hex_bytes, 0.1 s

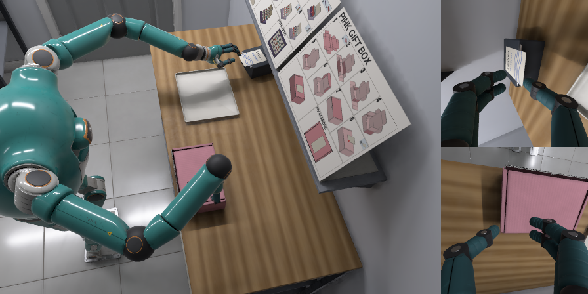R 39 1128 505, -7 99 16, -35 -17 92, 46, tips 0 -32 145, 12 31 146, -12 31 147. L 140 1186 1176, 83 41 36, -38 91 -17, 26, tips 0 22 145, 12 -20 147, -12 -21 147. Base. Camera 2120, 6 86 51, 100 -7 0

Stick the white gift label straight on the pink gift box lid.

7FF805800800800800A3A8008008008008008008008008007F385D84186D802803D7C80083B8198007E18198007D4819800800800
